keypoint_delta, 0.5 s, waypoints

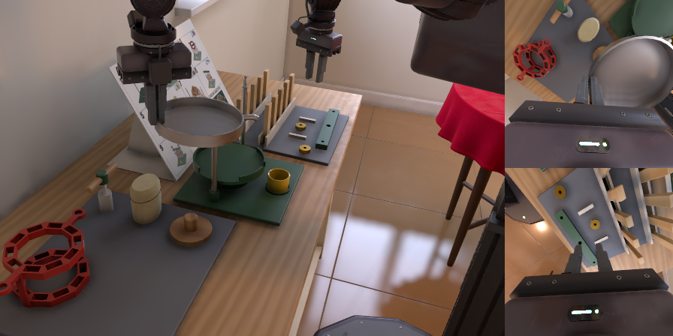R 190 483 1202, 0 100 0, -73 0 69, 24. L -147 382 735, -3 100 -2, 91 3 41, 3. Base. Camera 663, 3 55 84, 100 -5 0

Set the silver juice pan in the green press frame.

R501501501 L540483691493500493499500518 B500500500
